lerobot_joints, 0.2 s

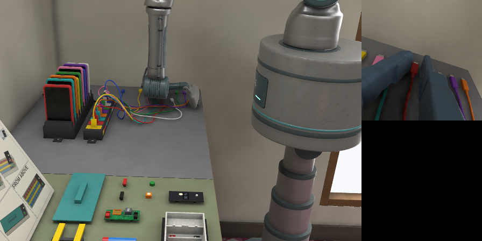R joints 11 81 98 -94 71 -7, 448 -324 22, -11 -94 -33, -99 9 10, 17. Torso joints 325. Base. Camera 444 1160 539, -4 -91 -40, -100 2 4
{"j1.pos": 11.5, "j2.pos": 80.6, "j3.pos": 98.5, "j4.pos": -94.4, "j5.pos": 70.9, "j6.pos": -6.7, "grip.pos": 19, "t1.pos": 325.1, "forward.pos": 0.0, "left.pos": 0.0, "turn_left.pos": 0.0}

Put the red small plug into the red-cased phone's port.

{"j1.pos": 11.7, "j2.pos": 81.3, "j3.pos": 97.2, "j4.pos": -93.9, "j5.pos": 70.9, "j6.pos": -7.4, "grip.pos": 19, "t1.pos": 325.0, "forward.pos": 0.0, "left.pos": 0.0, "turn_left.pos": 0.0}
